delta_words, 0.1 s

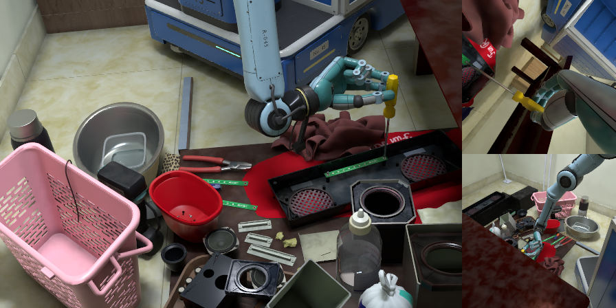R 247 774 1072, 98 -1 -18, 18 4 98, 16, tips 18 39 147, 28 73 149, 7 73 149, -12 52 66, -26 49 61. Camera 1002, -6 65 76, 100 10 0

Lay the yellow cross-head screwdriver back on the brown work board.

R up 1 tipaway 0 close 15t506531488i498484494m500485493r500500500l501499501
